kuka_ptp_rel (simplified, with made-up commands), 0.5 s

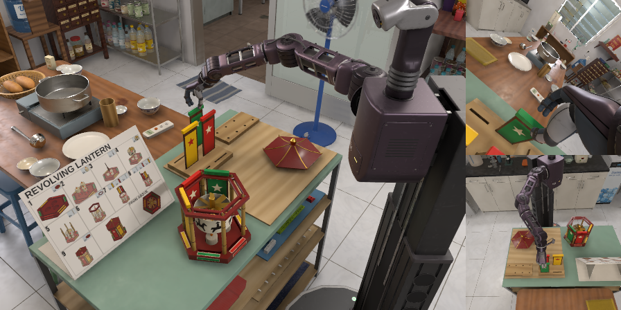R joints 92 58 -114 59 73 -43 52, 593 -491 225, 0 0 -100, 81 -58 0, 28, tips 13 19 104, 20 60 105, 6 60 106, -8 34 55, -18 33 50. Torso joints 780. Base. Camera 405 853 1049, 3 -78 -62, -100 -3 0

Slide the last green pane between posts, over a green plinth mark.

PTP_REL {A1 -1.34, A2 0.03, A3 -0.02, A4 0.12, A5 -1.02, A6 1.20, A7 1.59}
GRIP(19.0)
SET_thumb({thumb_x 0.0, thumb_y 4.2, thumb_z 0.0})
SET_index({index_x 0.0, index_y -4.0, index_z 0.0})
SET_middle({middle_x 0.0, middle_y -6.3, middle_z -1.0})
